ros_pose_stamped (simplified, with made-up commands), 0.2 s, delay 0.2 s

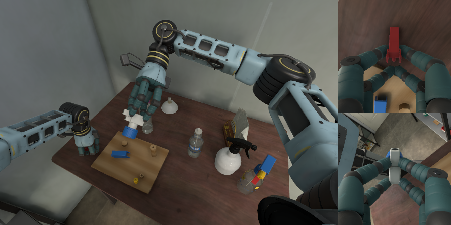R 417 -68 332, -58 59 -55, 77 18 -61, 6, tips 19 -11 129, 19 11 130, -19 13 131, -19 -13 130. L 579 133 29, 2 8 -100, 95 -30 0, 8, tips 19 11 130, 19 -13 130, -19 -5 130, -19 6 130. Base. Head -23 47. Camera 128 -32 639, 63 -26 -73, -39 -92 0
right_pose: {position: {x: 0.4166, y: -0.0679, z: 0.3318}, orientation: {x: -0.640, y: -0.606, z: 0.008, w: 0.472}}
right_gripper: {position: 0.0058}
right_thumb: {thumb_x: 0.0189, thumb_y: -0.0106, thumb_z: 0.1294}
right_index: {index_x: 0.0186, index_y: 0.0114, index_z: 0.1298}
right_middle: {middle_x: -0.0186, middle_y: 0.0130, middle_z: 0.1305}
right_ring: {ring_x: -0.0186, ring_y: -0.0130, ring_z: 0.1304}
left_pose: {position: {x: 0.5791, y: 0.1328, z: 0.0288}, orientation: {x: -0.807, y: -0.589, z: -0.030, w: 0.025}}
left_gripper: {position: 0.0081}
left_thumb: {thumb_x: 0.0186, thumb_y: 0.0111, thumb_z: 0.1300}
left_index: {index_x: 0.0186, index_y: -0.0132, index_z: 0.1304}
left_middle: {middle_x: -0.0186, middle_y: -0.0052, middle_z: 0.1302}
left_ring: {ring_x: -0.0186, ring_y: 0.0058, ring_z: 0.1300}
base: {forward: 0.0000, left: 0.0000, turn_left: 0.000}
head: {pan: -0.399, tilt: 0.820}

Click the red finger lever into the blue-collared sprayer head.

right_pose: {position: {x: 0.4166, y: -0.0675, z: 0.3319}, orientation: {x: -0.640, y: -0.606, z: 0.008, w: 0.472}}
right_gripper: {position: 0.0000}
right_thumb: {thumb_x: 0.0179, thumb_y: 0.0135, thumb_z: 0.1162}
right_index: {index_x: 0.0206, index_y: -0.0286, index_z: 0.0978}
right_middle: {middle_x: -0.0176, middle_y: -0.0310, middle_z: 0.0916}
right_ring: {ring_x: -0.0176, ring_y: 0.0300, ring_z: 0.0935}
left_pose: {position: {x: 0.5775, y: 0.1253, z: 0.0252}, orientation: {x: -0.803, y: -0.586, z: 0.087, w: -0.064}}
left_gripper: {position: 0.0000}
left_thumb: {thumb_x: 0.0186, thumb_y: 0.0031, thumb_z: 0.1270}
left_index: {index_x: 0.0196, index_y: 0.0008, index_z: 0.1254}
left_middle: {middle_x: -0.0186, middle_y: 0.0068, middle_z: 0.1242}
left_ring: {ring_x: -0.0186, ring_y: -0.0062, ring_z: 0.1240}
base: {forward: 0.0002, left: -0.0001, turn_left: 0.000}
